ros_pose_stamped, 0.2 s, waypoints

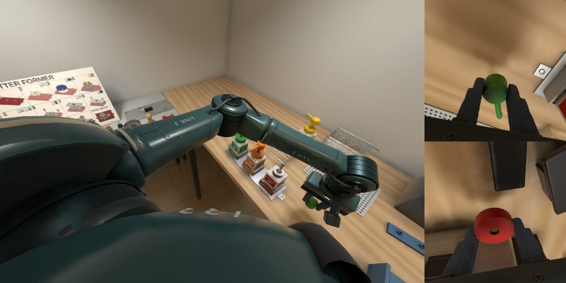R 268 -799 77, -10 -32 -94, 96 -30 0, 45. L 419 -132 72, 13 -6 -99, 20 98 -3, 30. Base. Camera 96 44 540, 57 38 -73, 55 -83 0
right_pose: {position: {x: 0.2678, y: -0.7994, z: 0.0766}, orientation: {x: 0.793, y: 0.584, z: -0.138, w: 0.102}}
right_gripper: {position: 0.0451}
left_pose: {position: {x: 0.4187, y: -0.1317, z: 0.0720}, orientation: {x: 0.100, y: 0.992, z: -0.021, w: 0.068}}
left_gripper: {position: 0.0299}
base: {forward: 0.0000, left: 0.0000, turn_left: 0.000}

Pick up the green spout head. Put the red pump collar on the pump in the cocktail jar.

right_pose: {position: {x: 0.2765, y: -0.7609, z: 0.1039}, orientation: {x: 0.755, y: 0.638, z: -0.129, w: 0.085}}
right_gripper: {position: 0.0416}
left_pose: {position: {x: 0.4290, y: -0.0994, z: 0.1179}, orientation: {x: -0.012, y: 0.998, z: -0.020, w: 0.053}}
left_gripper: {position: 0.0219}
base: {forward: -0.0001, left: -0.0001, turn_left: 0.000}
